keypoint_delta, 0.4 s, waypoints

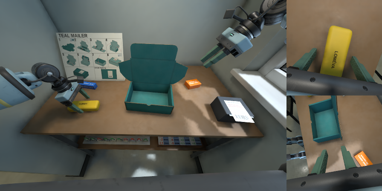R 266 211 377, -55 84 6, 12 1 99, 36. L -324 420 311, 25 97 0, 3 -1 -100, 88. Base. Head -2 49. Camera 456, 0 75 66, 100 0 0

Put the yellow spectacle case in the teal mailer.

R500501500 L501514500496500500500500500 B501500500 E500500
